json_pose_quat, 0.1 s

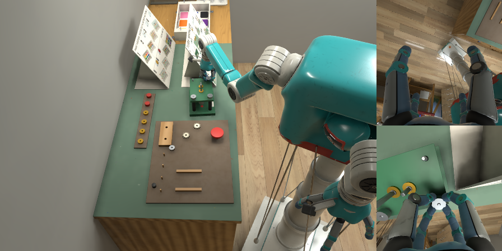R -263 -650 118, -1 1 -100, -86 50 1, 20, tips 0 -17 123, 16 0 123, 0 16 123, -17 0 123. L 418 -7 507, 0 0 -100, 0 -100 0, 126, tips 0 73 123, 73 0 123, 0 -73 123, -73 0 123. Base. Camera 782 -120 1165, -53 -35 -77, -48 87 -6
{"right": {"position": [-0.263, -0.650, 0.118], "rotation": [0.002, 0.499, -0.867, -0.006], "gripper": 0.020, "thumb": [0.000, -0.017, 0.123], "index": [0.016, 0.000, 0.123], "middle": [0.000, 0.016, 0.123], "ring": [-0.017, 0.000, 0.123]}, "left": {"position": [0.418, -0.007, 0.507], "rotation": [0.000, 1.000, 0.000, 0.000], "gripper": 0.126, "thumb": [0.000, 0.073, 0.123], "index": [0.073, 0.000, 0.123], "middle": [0.000, -0.073, 0.123], "ring": [-0.073, 0.000, 0.123]}, "base": [0.000, 0.000, 0.000]}

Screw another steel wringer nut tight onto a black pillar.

{"right": {"position": [-0.262, -0.651, 0.119], "rotation": [0.006, 0.510, -0.860, -0.004], "gripper": 0.023, "thumb": [0.000, -0.019, 0.123], "index": [0.018, 0.000, 0.123], "middle": [0.000, 0.018, 0.123], "ring": [-0.019, 0.000, 0.123]}}
